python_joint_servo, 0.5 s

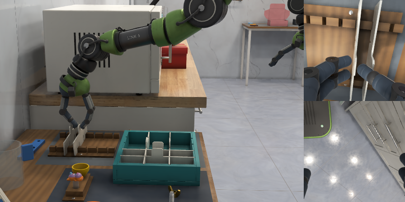R joints -4 -45 134 0 -110 -1, 196 -211 191, 34 3 -94, 94 8 34, 126, tips 0 -75 146, 12 74 147, -12 74 147. L joints 21 22 54 -15 -42 -156, 587 434 75, -6 -4 -100, 79 61 -8, 8, tips 0 13 145, 12 -13 147, -12 -13 147. Torso joints 816. Base. Camera -370 1245 470, 62 -74 -25, -77 -64 1
right.servo_j([-0.074, -0.778, 2.345, -0.001, -1.920, -0.011])
right.gripper.move(0.126)
right.move_thumb(0.000, -0.075, 0.146)
right.move_index(0.012, 0.074, 0.147)
right.move_middle(-0.012, 0.074, 0.147)
left.servo_j([0.368, 0.382, 0.942, -0.256, -0.739, -2.715])
left.gripper.move(0.008)
left.move_thumb(0.000, 0.013, 0.145)
left.move_index(0.012, -0.013, 0.147)
left.move_middle(-0.012, -0.013, 0.147)
torso.move(0.816)
base.move(0.000, 0.000, 0.000)

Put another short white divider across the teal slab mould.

right.servo_j([-0.076, -0.776, 2.345, -0.001, -1.921, -0.010])
left.servo_j([0.367, 0.397, 0.886, -0.269, -0.699, -2.697])
left.gripper.move(0.010)
left.move_thumb(0.000, 0.014, 0.146)
